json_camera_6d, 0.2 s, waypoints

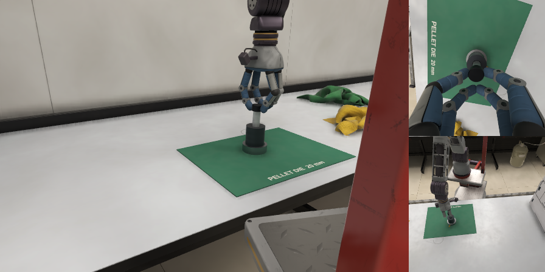R 148 -81 742, 0 94 34, -71 -24 67, 22, tips 18 -20 146, 18 19 146, -18 4 146, -18 -7 146. Base. Camera 298, 0 -94 -34
{"arm": {"position": [0.148, -0.081, 0.742], "rotation": [-0.708, 0.243, -0.663, -0.706, -0.239, 0.666], "gripper": 0.022, "thumb": [0.018, -0.020, 0.146], "index": [0.018, 0.019, 0.146], "middle": [-0.018, 0.004, 0.146], "ring": [-0.018, -0.007, 0.146]}, "base": [0.000, 0.000, 0.000]}

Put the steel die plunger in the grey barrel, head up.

{"arm": {"position": [0.148, -0.077, 0.744], "rotation": [-0.708, 0.242, -0.664, -0.706, -0.239, 0.666], "gripper": 0.007, "thumb": [0.018, -0.010, 0.142], "index": [0.018, 0.003, 0.140], "middle": [-0.018, -0.012, 0.138], "ring": [-0.018, 0.008, 0.138]}, "base": [0.000, 0.000, 0.000]}
